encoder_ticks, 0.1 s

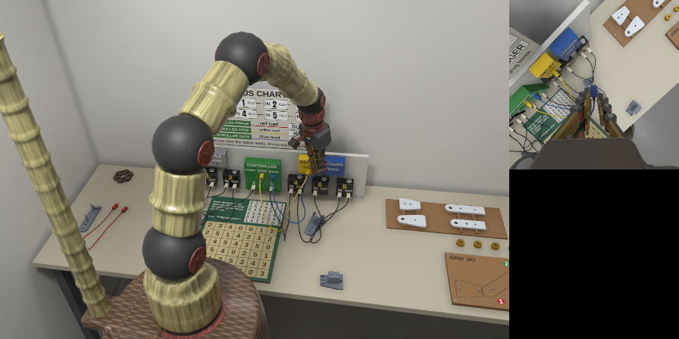R joints 16 20 39 77 -7 36 26, 657 -200 278, 13 -11 -99, -60 -80 1, 12. Torso joints 359. Base. Camera -543 -373 1264, 74 24 -63, 27 -96 -5
2231,2277,2488,2920,1971,2453,2345,12,359,0,0,2048

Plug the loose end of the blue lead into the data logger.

2247,2319,2475,2884,2012,2446,2184,0,359,0,0,2048
